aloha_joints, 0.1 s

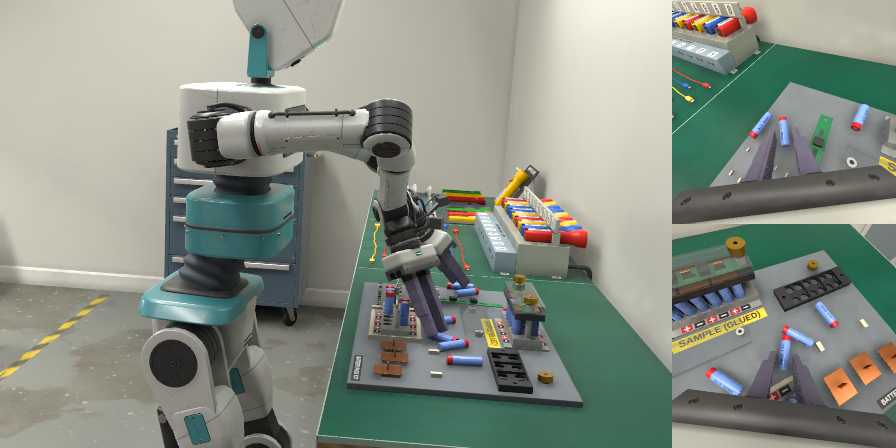R joints 99 5 -127 104 66 -73 137, 466 -74 37, 43 -25 -87, -50 -87 0, 29. L joints 72 39 -101 114 29 -99 122, 503 262 58, 53 46 -71, 66 -75 0, 29. Torso joints 379. Base. Camera 495 -1704 554, -14 97 -19, 99 16 5
[1.263, 0.686, -1.768, 1.982, 0.510, -1.728, 2.123, 0.22, 1.731, 0.081, -2.211, 1.810, 1.157, -1.280, 2.396, 0.23, 0.379, 0.000, 0.000, 0.000]

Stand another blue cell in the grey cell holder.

[1.264, 0.686, -1.768, 1.983, 0.511, -1.729, 2.122, 0.22, 1.730, 0.068, -2.230, 1.801, 1.156, -1.261, 2.406, 0.23, 0.379, 0.000, 0.000, 0.000]
